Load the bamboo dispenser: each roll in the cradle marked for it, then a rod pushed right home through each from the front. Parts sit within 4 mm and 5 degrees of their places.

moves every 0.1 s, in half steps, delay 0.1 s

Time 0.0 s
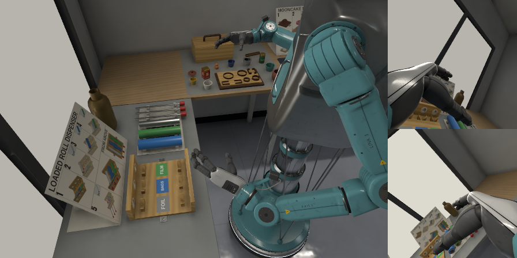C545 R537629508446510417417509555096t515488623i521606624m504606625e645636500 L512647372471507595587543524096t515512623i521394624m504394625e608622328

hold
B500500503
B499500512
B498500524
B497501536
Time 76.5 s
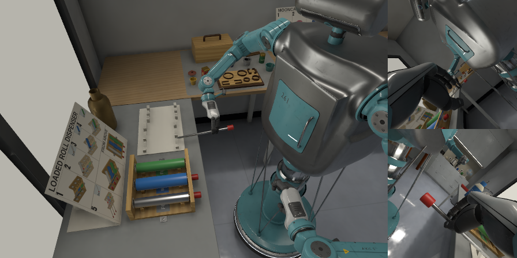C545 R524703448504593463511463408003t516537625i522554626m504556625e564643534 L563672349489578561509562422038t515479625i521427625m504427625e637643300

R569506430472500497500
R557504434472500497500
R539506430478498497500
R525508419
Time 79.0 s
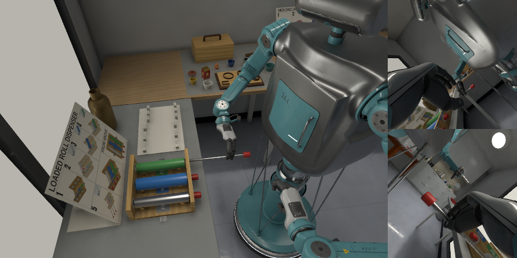C545 R534706416497582442514443419003t516537625i522554626m504555625e570661517 L563672349489578561509562422038t515479625i521427625m504427625e637643300

R449500494t501518493m500495497
R430498492
R423498493i499488495
R417498492
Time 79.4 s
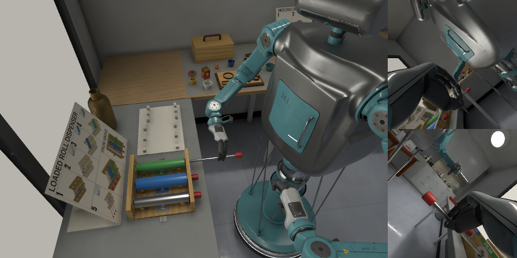C545 R521706415498581442514443419002t516538624i521554626m504555625e562664512 L563672349489578561509562422038t515479625i521427625m504427625e637643300

R416500490
R416500490
R420500492
R433498492
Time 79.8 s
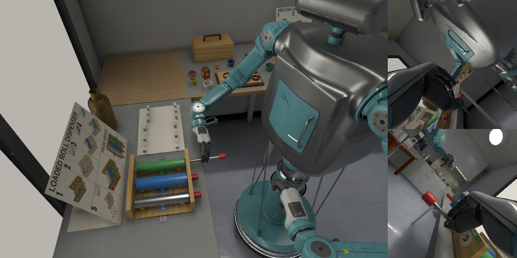C545 R503706413498581442514443419002t516538625i522553626m504555624e551665503 L563672349489578561509562422038t515479625i521427625m504427625e637643300

R449498494t501513496i499492497m501496498
R472500497t500504499i500497499m500499499
R490500500503500500500t500499500i500501500m500501500
Rt500499500i500502500
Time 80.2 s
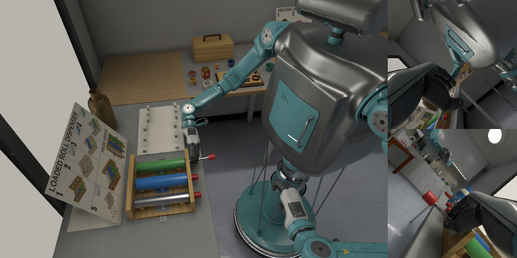C545 R496706412498582442514443419004t516536625i522554626m504556624e546665499 L563672349489578561509562422038t515479625i521427625m504427625e637643300

R503498500t500499500i500502500m500502500
R511500501498502501500t500498500i500502500m500503500
R521500504498504501500t500495499i500507500m500506500
R525502506498504501500t500489499i500512500m500511501
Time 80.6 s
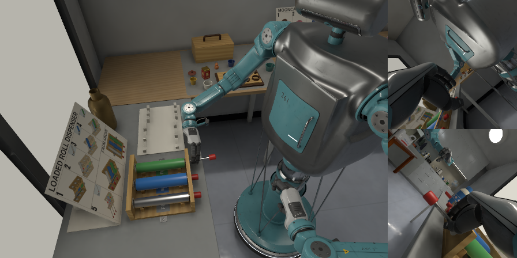C545 R498706412497582442513443419010t516533625i522557626m504559625e548665501 L563672349489578561509562422038t515479625i521427625m504427625e637643300

R525502503500504503500t500486499i499514500m500513501
R525502503500504503500t499491500m500509501
R525500503500504503500
R525500503498504504500e519496518
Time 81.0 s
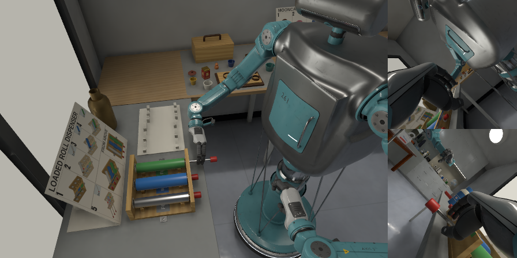C545 R504706413494581442512443419034t515521624i521570626m504571626e553665504 L563672349489578561509562422038t515479625i521427625m504427625e637643300

R528502503t500501500e522496518
R538504506498504504500
R545502505498506504500t500504500i500496500m500496500
R548500505499508506500t500505500i500493500m500494500
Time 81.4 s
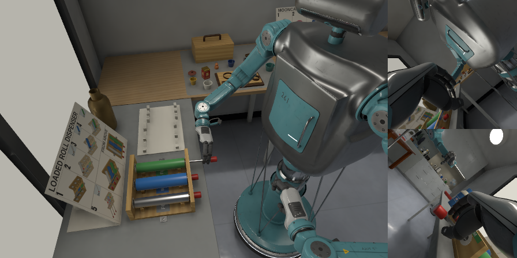C545 R511706414489580442511443419033t515523624i521570626m504571626e560665509 L563672349489578561509562422038t515479625i521427625m504427625e637643300

R543502506499508506500t500505500
R528502503t500505500i500493500m500494500
Rt500504500i500493500m500494500
Rt500501500i500493499m500494499
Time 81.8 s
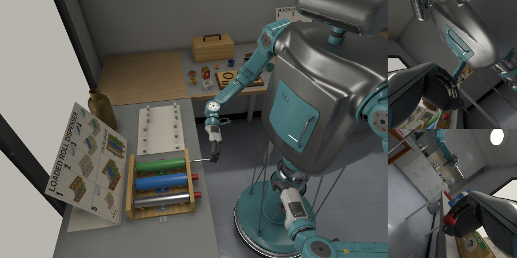C545 R517706415485580442509443419021t515527625i521563626m504564626e566664512 L563672349489578561509562422038t515479625i521427625m504427625e637643300

Rt500504499i500496499m500498499
Rt501511497i500494497m501498498
Rt502518495i500492497m501497498
Ri499490496m501496498
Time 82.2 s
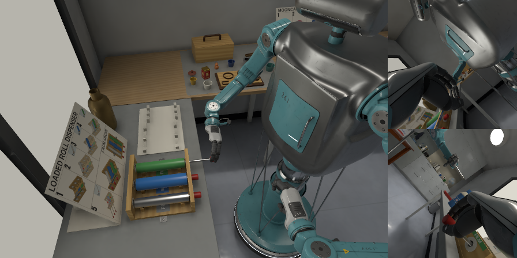C545 R517706415485580442509443419019t515528624i521561626m504563625e566665512 L563672349489578561509562422038t515479625i521427625m504427625e637643300

Rm500494498
hold
Rt501508498i500495498m500497499
Rt500501500i501500500m500501500
R500500500502500499500t500499500i501501500
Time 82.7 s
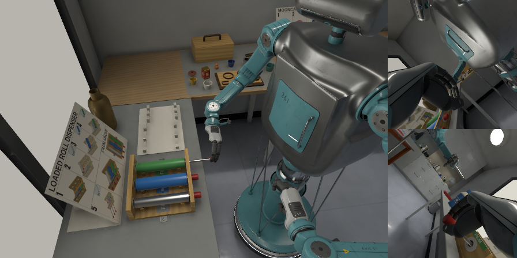C545 R517706414485580442509443419019t515528624i521561625m504563625e566665512 L563672349489578561509562422038t515479625i521427625m504427625e637643300

Rt500498500i500502500m500502500
Rt500498500i500502500m500502500
Rt500498500i500503500m500503500
Rt500496500i500507500m500505500
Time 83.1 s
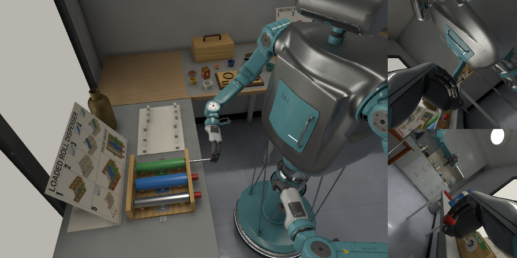C545 R517706414486580442509443418025t515526624i521564626m504566625e566664512 L563672349489578561509562422038t515479625i521427625m504427625e637643300

Rt500497500
R503500500t500506500i500495500m500495500
R508500501498500501500t500506500i500495500m500495500
R510500503t500506500i500494500m500495500
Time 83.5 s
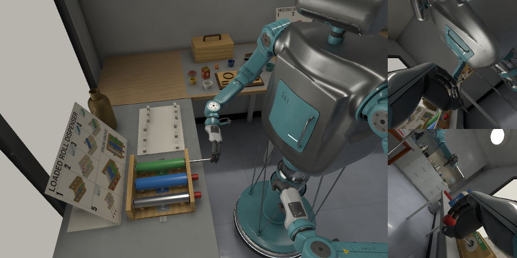C545 R517706415486580442509443418023t515527624i522565626m504565626e566664512 L563672349489578561509562422038t515479625i521427625m504427625e637643300

Ri500494500m500499500
Rt500501500i500498500
Rt501507499i499496499m500497499
Rt501513496i499493497m500495498
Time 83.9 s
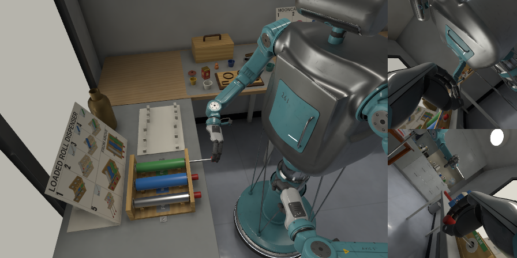C545 R518706415485580442509443419021t515528625i522563626m504564626e567664512 L563672349489578561509562422038t515479625i521427625m504427625e637643300

Rt502517495i499490496m500494498
hold
Rt501516495i499489497m500493498
hold
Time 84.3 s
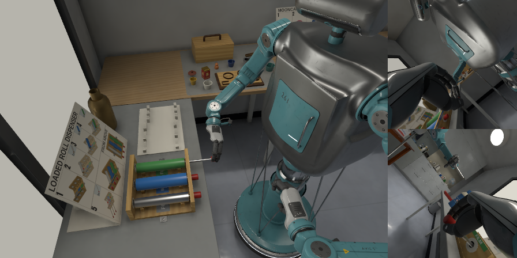C545 R518706415485580442510443419019t515529624i521562625m504564625e567664512 L563672349489578561509562422038t515479625i521427625m504427625e637643300

hold
R490496500
R479492499
R459494497
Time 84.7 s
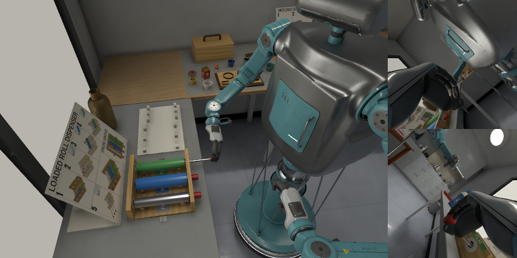C545 R516706415485580442509443419019t515529624i520562626m504563626e566664512 L563672349489578561509562422038t515479625i521427625m504427625e637643300

R447498494
R438500493
R438500493
R449500494
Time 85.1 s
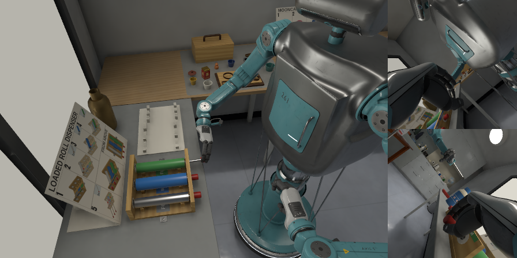C545 R504705413486580442510442419019t515529624i520562626m504563626e558666506 L563672349489578561509562422038t515479625i521427625m504427625e637643300

R462500497
R472500497
R473500498
R476502499
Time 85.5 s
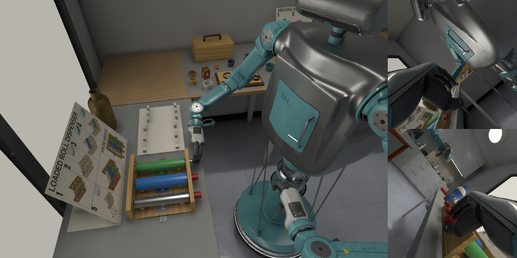C545 R497705412486580442510442419018t515529624i520562626m504563626e553666503 L563672349489578561509562422038t515479625i521427625m504427625e637643300

R478500497500500500500t501512497i500492497m501495498
R484500500t500504499i500497499m500498499
Rt500499500i500501500m500501500
Rt499499500i500501500m499502500
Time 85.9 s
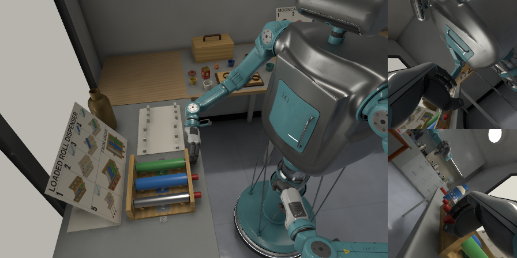C545 R495705412486580442510442419021t515528624i521564626m504564625e551666501 L563672349489578561509562422038t515479625i521427625m504427625e637643300

Rt500498500i500502500m499503500
Rt500498500i500502500
Rt500494500i500507500m499508501
Rt500496500m499508501
Ri500504500m499509501
R494498499
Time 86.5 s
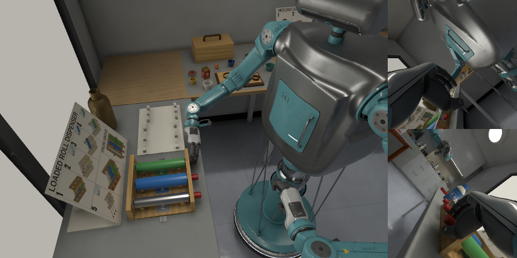C545 R495706412486580442510443419031t515523624i521571626m504567625e551666501 L563672349489578561509562422038t515479625i521427625m504427625e637643300

R501490504m499508501
R512476516
R526460530e517478553
R542444543m500499500
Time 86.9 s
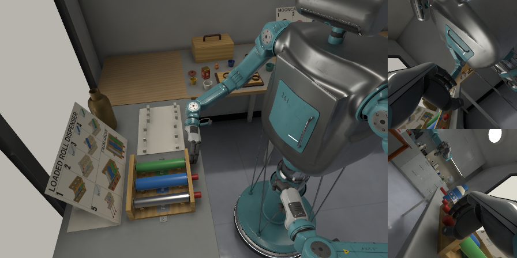C545 R496702415485580442510443419035t515523624i521571626m503575626e553664507 L563672349489578561509562422038t515479625i521427625m504427625e637643300

R546436548505502503500m501496500
R542434546516506513500
R538434541522508518500m501497500
R537434540522508518500
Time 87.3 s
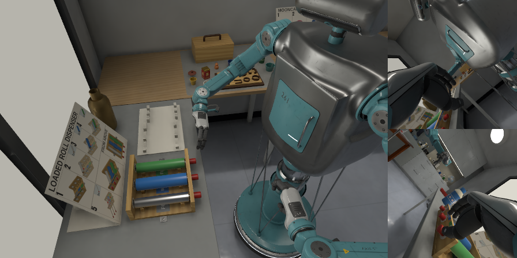C545 R505689425479583449510450414033t515523624i521571626m504572626e557651525 L563672349489578561509562422038t515479625i521427625m504427625e637643300

R532442531518508516500m500499500
R525456521513506513500
R514474512508504507500
R505490506
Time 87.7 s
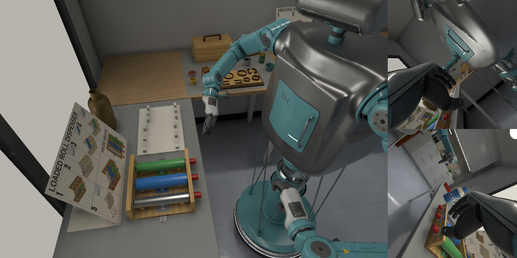C545 R510679431467586460511462408033t515523624i521571626m504570625e557640534 L563672349489578561509562422038t515479625i521427625m504427625e637643300

hold
hold
R500500500
hold
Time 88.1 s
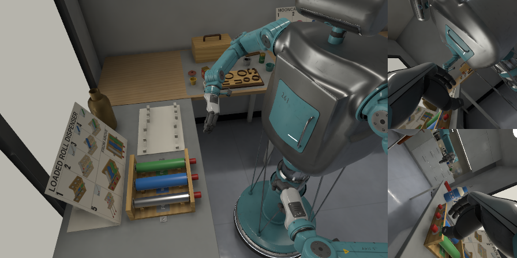C545 R510678432467586461510462408033t515523624i521571626m504570625e557640534 L563672349489578561509562422038t515479625i521427625m504427625e637643300

hold
hold
hold
hold
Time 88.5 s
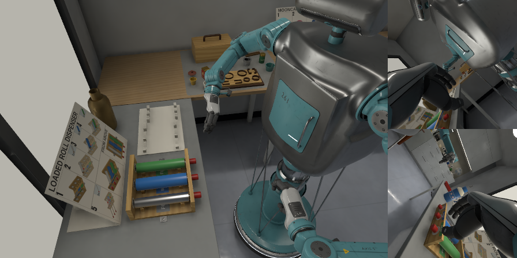C545 R511678432467586461510462408033t515523624i521571626m504570625e557640534 L563672349489578561509562422038t515479625i521427625m504427625e637643300

hold
hold
hold
hold
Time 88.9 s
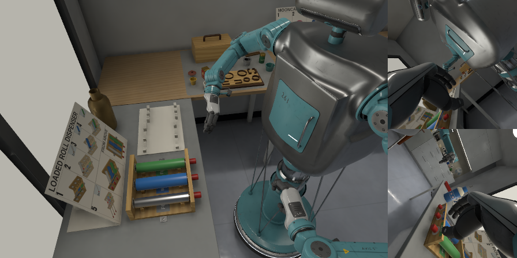C545 R511678432467586461510462408033t515523624i521571626m504570625e557640534 L563672349489578561509562422038t515479625i521427625m504427625e637643300

done
